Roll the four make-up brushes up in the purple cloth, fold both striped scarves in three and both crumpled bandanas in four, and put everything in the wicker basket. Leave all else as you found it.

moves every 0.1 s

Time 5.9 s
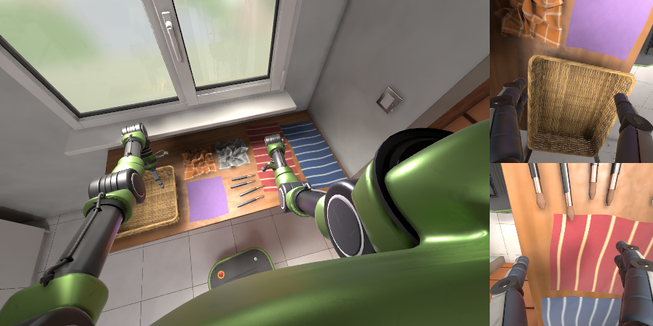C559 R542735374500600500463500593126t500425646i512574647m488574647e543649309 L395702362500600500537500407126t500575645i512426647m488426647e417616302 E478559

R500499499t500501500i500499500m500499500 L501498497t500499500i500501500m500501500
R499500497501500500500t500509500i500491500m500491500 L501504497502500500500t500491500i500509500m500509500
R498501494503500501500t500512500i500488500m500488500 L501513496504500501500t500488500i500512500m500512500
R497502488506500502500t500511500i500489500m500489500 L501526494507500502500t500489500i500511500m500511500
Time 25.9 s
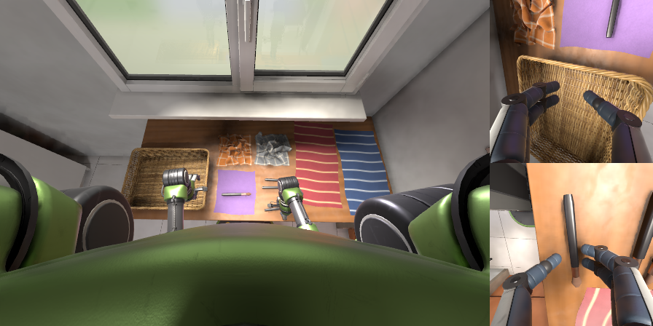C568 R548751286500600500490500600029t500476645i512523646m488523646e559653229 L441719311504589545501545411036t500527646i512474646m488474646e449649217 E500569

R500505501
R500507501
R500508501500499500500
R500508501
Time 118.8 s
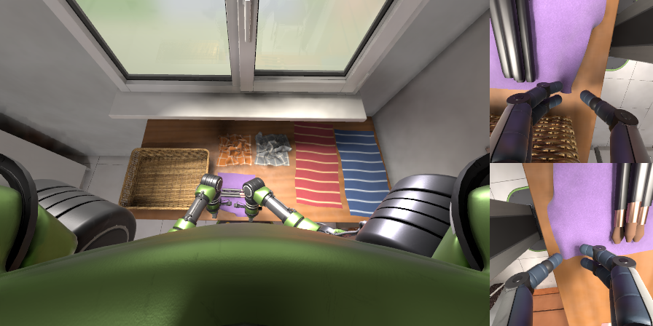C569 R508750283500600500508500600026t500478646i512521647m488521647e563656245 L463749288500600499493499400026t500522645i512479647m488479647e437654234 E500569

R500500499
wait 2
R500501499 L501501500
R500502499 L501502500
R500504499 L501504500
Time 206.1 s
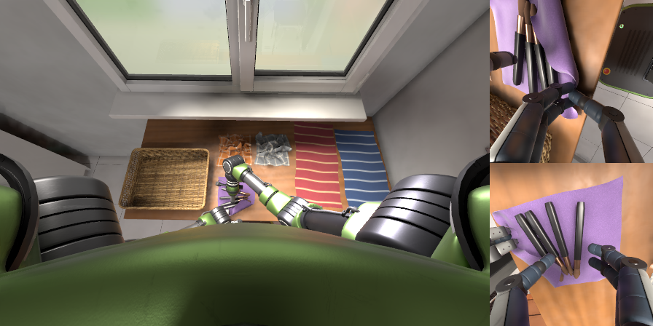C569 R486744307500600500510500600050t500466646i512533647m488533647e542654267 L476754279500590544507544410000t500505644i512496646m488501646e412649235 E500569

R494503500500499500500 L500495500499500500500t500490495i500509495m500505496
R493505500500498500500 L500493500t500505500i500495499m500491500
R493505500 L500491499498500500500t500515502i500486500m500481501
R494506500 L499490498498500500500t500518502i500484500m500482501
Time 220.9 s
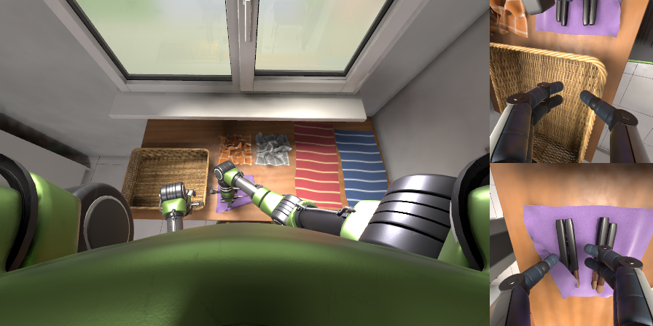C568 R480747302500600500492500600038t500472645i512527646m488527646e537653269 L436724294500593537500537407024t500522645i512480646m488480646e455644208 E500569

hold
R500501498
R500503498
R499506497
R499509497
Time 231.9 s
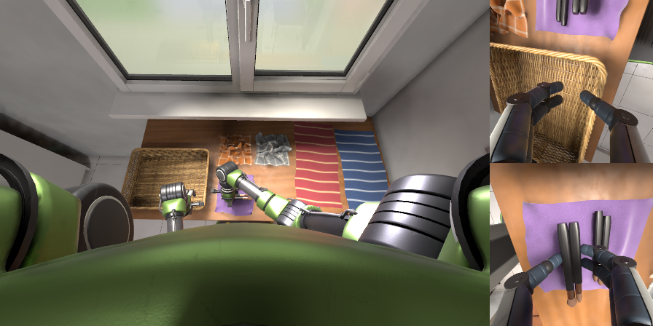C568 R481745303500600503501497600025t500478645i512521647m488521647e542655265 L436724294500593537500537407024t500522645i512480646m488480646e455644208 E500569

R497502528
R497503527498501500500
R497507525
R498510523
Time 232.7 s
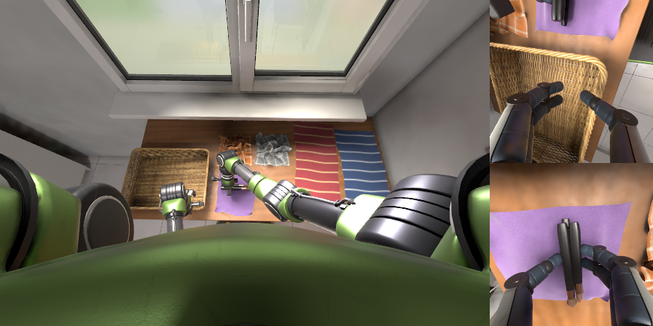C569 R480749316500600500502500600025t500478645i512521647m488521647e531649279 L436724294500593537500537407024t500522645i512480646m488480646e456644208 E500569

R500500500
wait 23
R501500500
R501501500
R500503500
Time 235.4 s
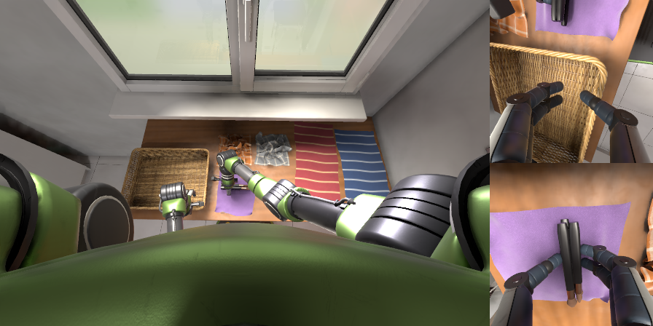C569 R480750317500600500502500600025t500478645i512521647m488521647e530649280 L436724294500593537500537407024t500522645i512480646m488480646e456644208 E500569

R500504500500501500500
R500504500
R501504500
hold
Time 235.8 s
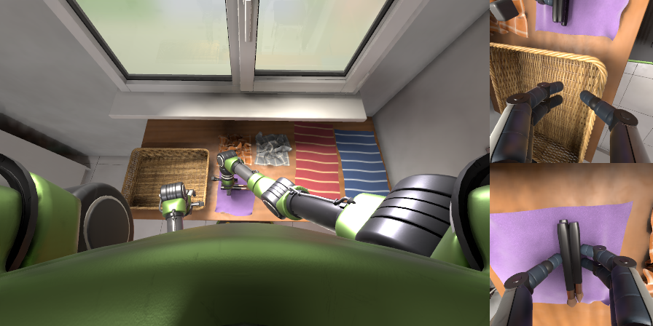C569 R480751317500600500503500600025t500478645i512521647m488521647e529648281 L436724294500593537500537407024t500522645i512480646m488480646e456644208 E500569

R501502500
hold
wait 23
Rt500507498i500494498m500494498
Rt500503499i500498499m500498499
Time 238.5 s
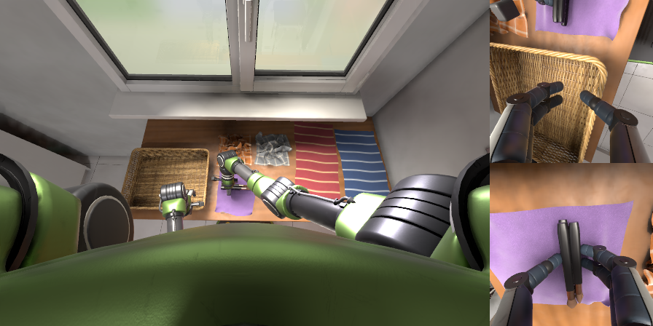C569 R480752317500600500503500600026t500478645i512521647m488521647e529648282 L436724294500593537500537407024t500522645i512480646m488480646e456644208 E500569

Rt500499500i500501500m500501500
Rt500498500i500502500m500502500
Rt500497500i500503500m500503500
Rt500496500i500504500m500504500
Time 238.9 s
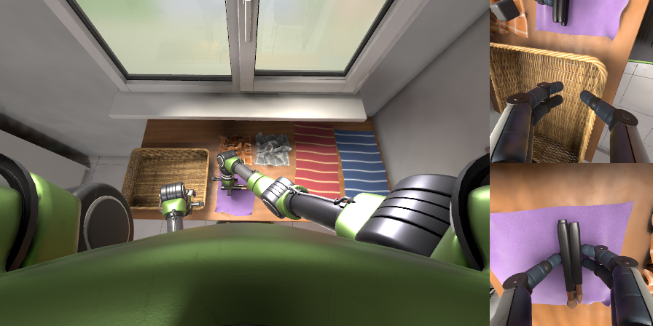C569 R480752317500600500503500600030t500476645i512523647m488523647e529648282 L436724294500593537500537407024t500522645i512480646m488480646e456644208 E500569

Rt500495500i500505500m500505500
hold
hold
hold
hold
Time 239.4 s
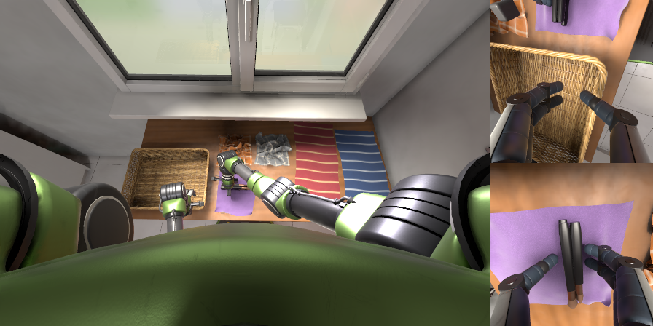C569 R480752317500600500503500600040t500471645i512528647m488528647e529648282 L436724294500593537500537407024t500522645i512480646m488480646e456644208 E500569

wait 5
R500494499 L503498504
R501489499 L505498509
R502483500501501500500 L508498518500501500500
R505480501502501500500 L511499524498502500500
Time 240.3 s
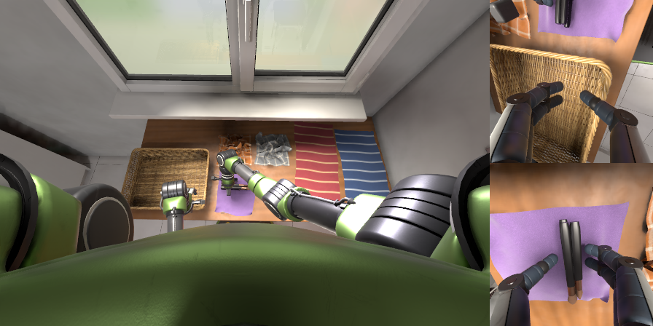C569 R480749317500600500503500600040t500471645i512528647m488528647e531649280 L437724297500593537499537407024t500522645i512480646m488480646e453645210 E500569

R509480505503501500500 L514500529497502500500
R514484507503501500500 L516501532496502500500
R518489509 L519503532496502500500
R521492511502501500500 L522504531495502500500
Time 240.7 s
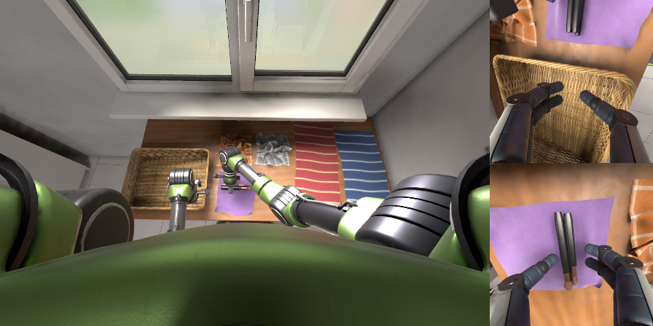C569 R484743319500600503505497600040t500471645i512528647m488528647e536652275 L442724307500594534497534406024t500522645i512480646m488480646e446650220 E500569

R525495512 L524506529494502500500
R527496513 L525507527494502501500
R529498512501501500500 L525508527494502501500
R530499512 L524510527495501500500
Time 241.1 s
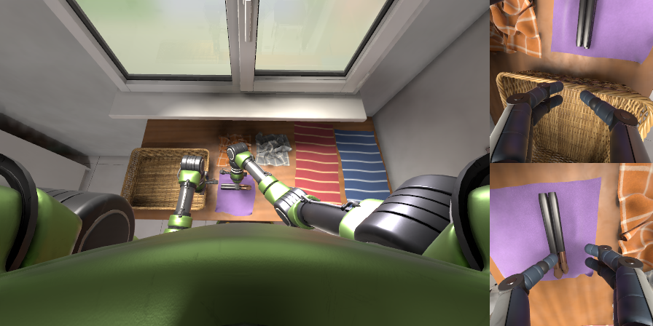C569 R492742324499600504505496600040t500471645i512528647m488528647e540653274 L451727317500596527495527404024t500522645i512480646m488480646e443654234 E500569

R530500512501501500500 L523512527494501500500
R530501513 L521514527493501500500
R530503512500501499500 L519515526493502500500
R529504510500501499500 L517516524494501500500
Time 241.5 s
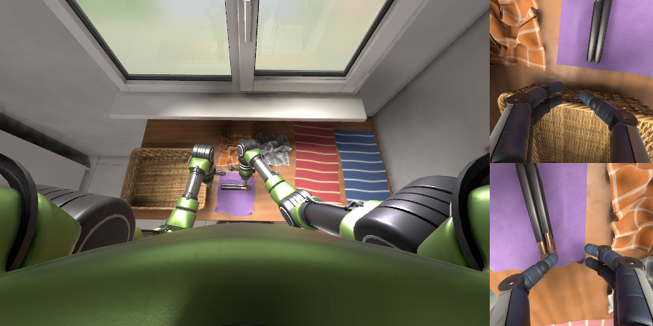C569 R502742328499600505507495600040t500471645i512528647m488528647e544653273 L458732326500598519493519402024t500522645i512480646m488480646e444656249 E500569

R525504508 L513514519495501500500
R519503505 L509510514496501500500
R511501503 L505506507
hold
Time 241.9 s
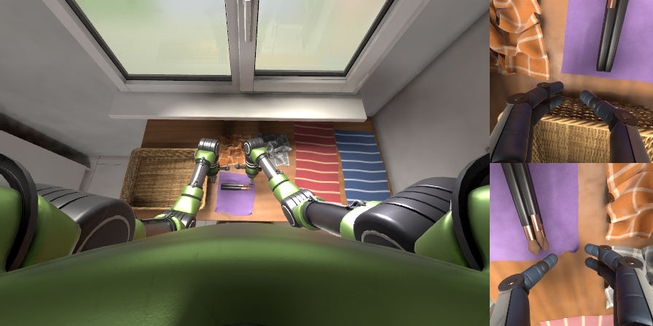C569 R509743330500600505507495600040t500471645i512528647m488528647e545654273 L461736331500599514492514401024t500522645i512480646m488480646e446656259 E500569

hold
hold
hold
hold
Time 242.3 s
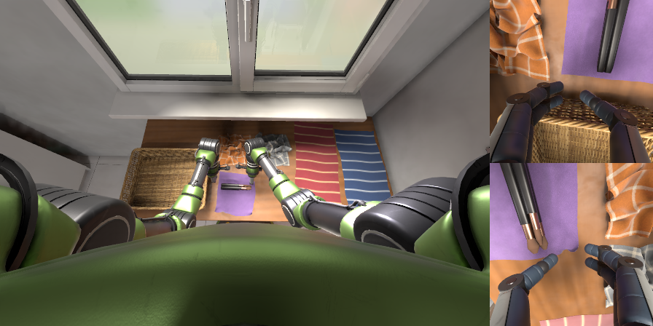C569 R510743331500600505507495600040t500471645i512528647m488528647e545654273 L462736332500599514492514401024t500522645i512480646m488480646e446656260 E500569

R500501500500501500500t500504501i500495500m500495500 L501503501499500500500t500499500m500501500
R501503500 L502506503498500500500t500494498i500504499m500505499
R501505501499500500500t500504500i500495500m500495500 L504512505496500500500t500498500i500501500m500502500
R501506502498500500500t500505500i500495500m500495500 L505516507495501500500t500493498i500505499m500506499
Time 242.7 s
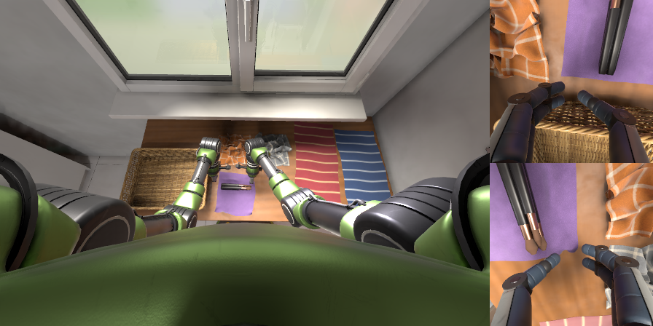C569 R510745331500600504508496600031t500475646i512523647m488523647e545653274 L462739333500599511492511401019t500518644i512482646m488483646e447656263 E500569

R501508502t500502500i500499500m500499500 L506519508494501500500t500502501i500499501m500498501
R501508503498500500500t500505499i500497499m500497499 L506519509493501500500
R501507502t500501500i500499500m500499500 L505516508494501500500
R501505501t500504498i500496499m500496499 L503512505496501500500m500498500
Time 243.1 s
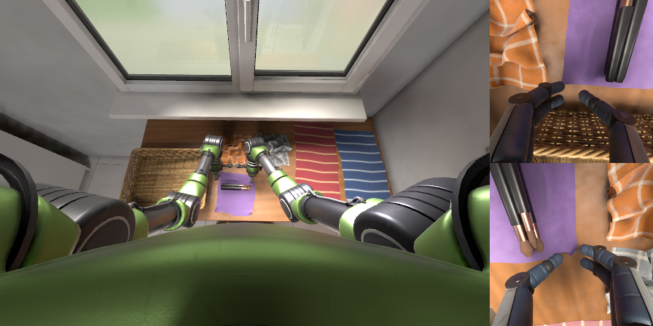C569 R510747332500600502508498600025t500479645i512521646m488520646e544652278 L464746336500600503491503400021t500520645i512481647m488482647e449654273 E500569

Rt500501500i500498500m500499500 L502507502498500500500
Rt500503500m500499500 L501503500499500500500
Rt500505499i500497499m500497499
Rt500500501i500499500m500499500
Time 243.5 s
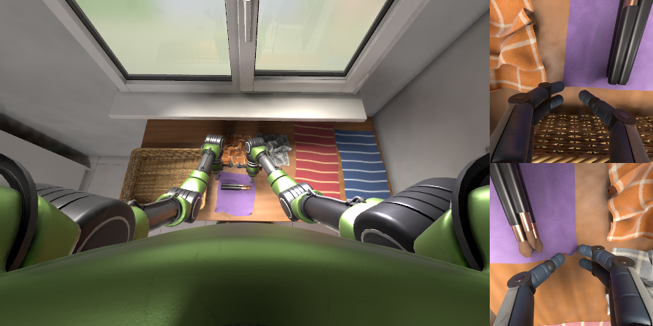C569 R510748332500600502508498600018t500483644i512518646m488518646e543652279 L464747336500600502491502400022t500520645i512481647m488481647e450653276 E500569

Rt500498501i500501501m500500501
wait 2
R500501500 L501501500
R500502500499500501500 L501503501
R501505501 L502505503499501500500
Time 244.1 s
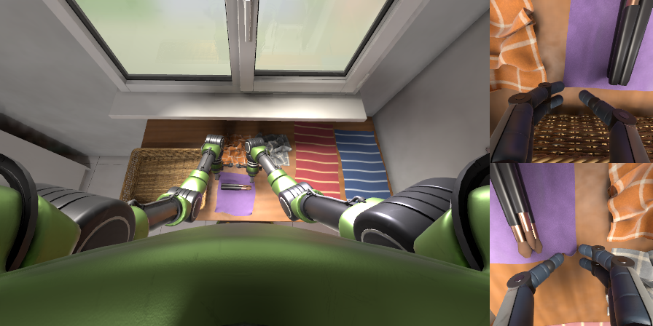C569 R510748332500600502508498600022t500480646i512519647m488519647e543652279 L464747336500600502491502400022t500520645i512481647m488481647e450653277 E500569

R501507501499500500500 L503507505
R501510502499500500500 L504509506499501500500
R501511502499500500500 L503511504499501500500
R501511501 L503511503
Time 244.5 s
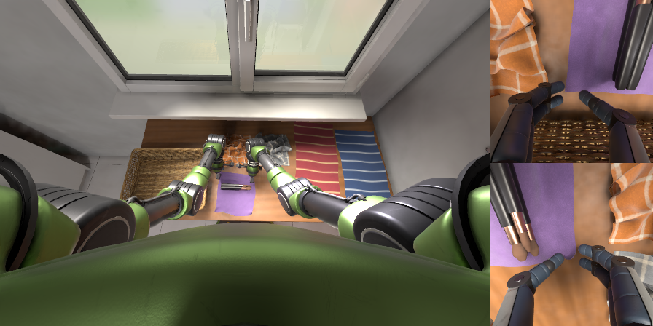C569 R510751333500600500508500600022t500480646i512519647m488519647e542650283 L465751338500600501489501401022t500520645i512481647m488481647e451651282 E500569

R501511500 L502510501
R501509500 L502508501
R501507499 L501506499
hold
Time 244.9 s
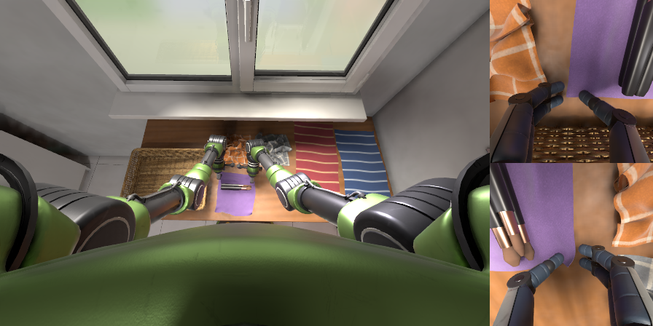C569 R511755333500600500508500600022t500480646i512519647m488519647e540649286 L466754339500600500489500401022t500520645i512481647m488481647e452650286 E500569

L500501499
hold
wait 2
Rt500499500 L500500500
R500501499 L500501500
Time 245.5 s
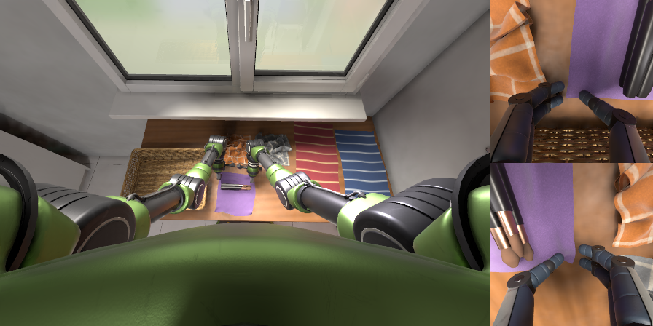C569 R511755333499600500508500600022t500480646i512519647m488519647e540649287 L466755339500600500489500401022t500520645i512481647m488481647e452650287 E500569

L500502499
R500501499 L500502499
L501502499
R500502499m500501500 L501503499
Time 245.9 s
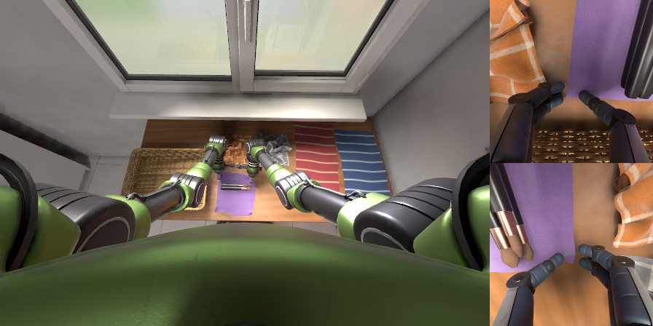C569 R511755334500600500508500600022t500480645i512519647m488519647e540648287 L466755339500600500489500401022t500520645i512481647m488481647e453649288 E500569

hold
Lt500501501
hold
hold
R500501498t500504501i500494500m500495500 L500502498t500496501i500505500m500505500
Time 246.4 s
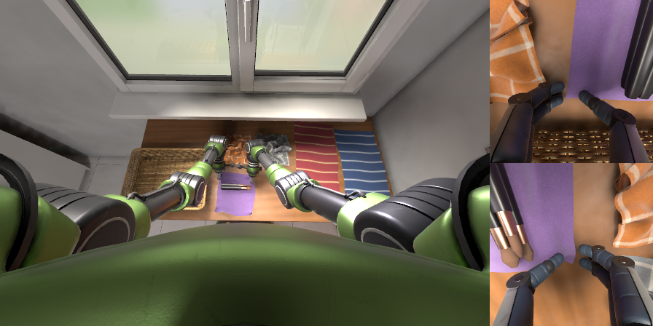C569 R511756334500600500508500600022t500480645i512519647m488519647e540648288 L466756340500600500489500401021t500519645i512481647m488481647e453649289 E500569

R500501496 L500502496
R500501495t500504500i500494500m500495500 L500502495t500496500i500505500m500505500
R500502494t500505500i500494500m500495500 L500502495t500501500i500505500m500505500
R500502494t500505500i500494500m500495500 L500501494i500505500m500505500
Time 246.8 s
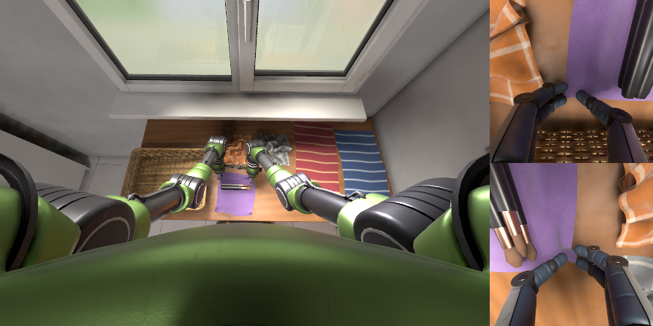C569 R511755332499600500507500600009t500486645i512512647m488513647e540649286 L466755338500600500489500401011t500516645i512487647m488487647e453650287 E500569

R500501494t500504500i500494500m500495500 L499501493i500505500m500505500
R500501495t500504500i500494500m500494500 L499502493i500505500m500505500
Rt500504501i500494500m500494500 Li500505500m500505500
R500502497t500504501i500494500m500494500 Li500505500m500505500
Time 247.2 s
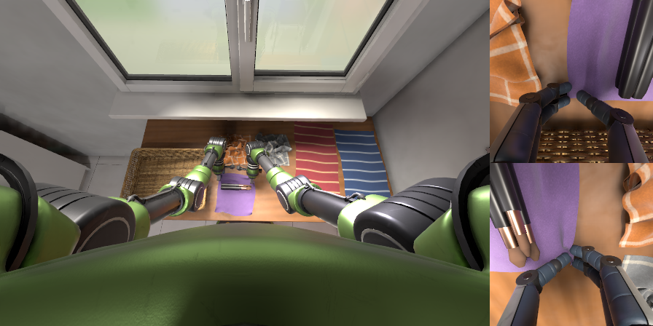C569 R510755331499600500507500600000t500491645i512506647m488506647e541650284 L466755337500600500489500401006t500516645i512493647m488492647e452650285 E500569

Rt500505500i500494499m500494499 Li500505500m500505500
Rt500501500i500497499m500497500 Li500505500m500505500
Rt500509496i500491496m500493497 Li500505500m500505500
Rt500516492i500485493m500488494 Lt500496499i500503498m500503498
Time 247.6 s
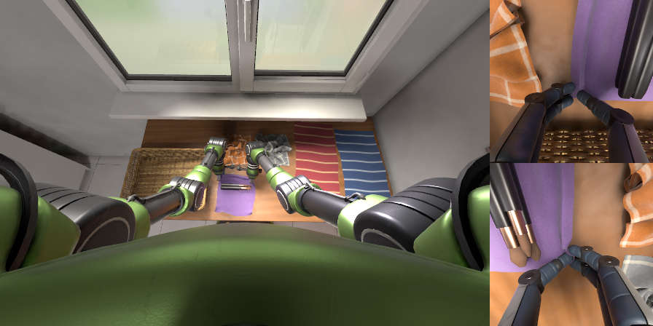C569 R510755331499600500507500600000t500493646i512505647m488504647e541650285 L466755337500600501489501401003t500517645i512497647m488497647e452651285 E500569

Rt500522488i500481490m500483491 Lt500488495i500509495m500509495
Lt500480491i500514492m500514492
Rt500519489m500485492 Lt500482492i500513493m500514493
R501501498 Lm500510495
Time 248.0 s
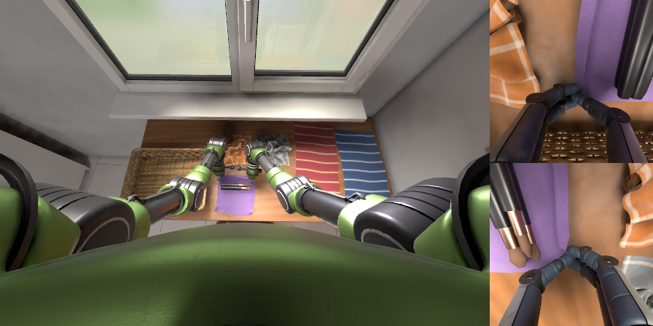C569 R510756331499600500508500600000t500495644i512503646m488502646e541650284 L466756336500600500489500401000t500509642i512501644m488503643e452650285 E500569

hold
hold
R501499498 L500498499
R501497498 L500496498501500500500
R500494498501500499500 L500493497501499500500
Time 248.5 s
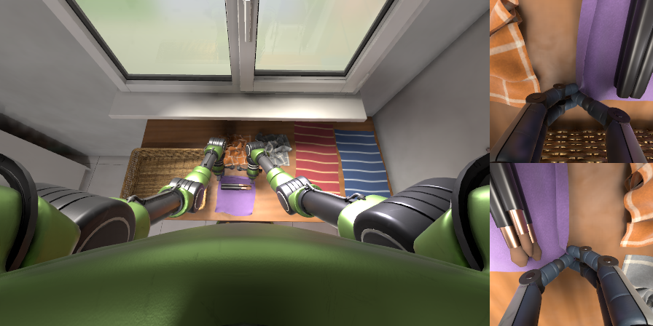C569 R511755330500600500508500600000t500495644i512503646m488501646e541650283 L466755336500600501489501401000t500509642i512501644m488503643e452651284 E500569

R500491498502499499500 L501490496502498500500
R499489497 L501488495502498500500
R500489496502499500500 L500488494502498500500
R500488496503499500500 L500488494503498500500
